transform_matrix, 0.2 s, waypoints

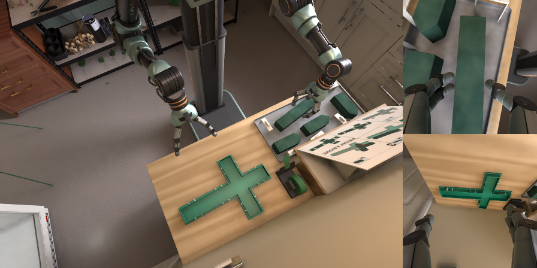R 408 -273 246, 60 1 -80, -12 99 -8, 126, tips 0 -75 146, 12 74 147, -12 74 147. L 409 245 48, 8 -37 -93, -98 -20 0, 57, tips 0 37 145, 12 -37 146, -12 -37 146. Base. Camera 660 -310 943, -36 9 -93, 42 90 -7
right matrix: -0.791 -0.118 0.600 0.408 -0.143 0.990 0.006 -0.273 -0.594 -0.081 -0.800 0.246; gripper: 0.126; thumb: 0.000 -0.075 0.146; index: 0.012 0.074 0.147; middle: -0.012 0.074 0.147
left matrix: 0.187 -0.979 0.078 0.409 -0.908 -0.203 -0.368 0.245 0.376 -0.002 -0.927 0.048; gripper: 0.057; thumb: 0.000 0.037 0.145; index: 0.012 -0.037 0.146; middle: -0.012 -0.037 0.146
base: 0.000 0.000 0.000

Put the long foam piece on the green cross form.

right matrix: -0.791 -0.118 0.600 0.408 -0.143 0.990 0.006 -0.273 -0.595 -0.081 -0.800 0.246
left matrix: 0.187 -0.979 0.079 0.409 -0.908 -0.203 -0.367 0.245 0.375 -0.003 -0.927 0.048; gripper: 0.058; thumb: 0.000 0.038 0.145
